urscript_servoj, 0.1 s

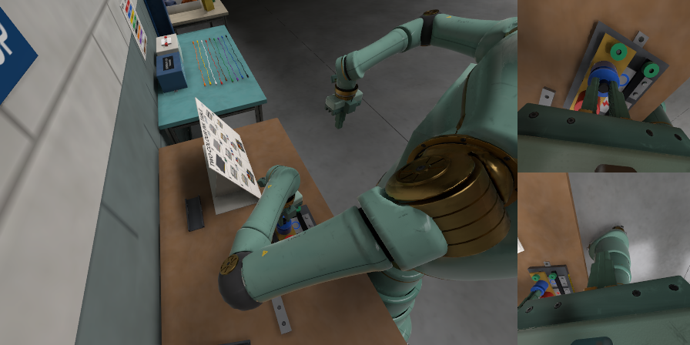R joints 80 41 -94 116 108 -101 127, 375 -156 233, 0 0 -100, -35 -94 0, 0. L joints 46 48 -81 114 81 -95 81, 326 207 92, 0 1 -100, -25 -97 -1, 16. Torso joints 511. Base. Camera 56 500 806, 51 -41 -76, -71 -70 -10
servoj([1.3912, 0.7223, -1.6333, 2.0285, 1.8854, -1.7616, 2.2247]) # right
rq_move(255) # right
servoj([0.8020, 0.8369, -1.4098, 1.9841, 1.4107, -1.6651, 1.4163]) # left
rq_move(217) # left
set_torso([0.511])
set_base([0.000, 0.000, 0.0000])

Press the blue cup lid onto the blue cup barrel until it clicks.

servoj([0.7943, 0.8344, -1.4109, 1.9752, 1.3988, -1.6540, 1.4085]) # left
rq_move(254) # left
set_base([0.000, 0.000, 0.0001])
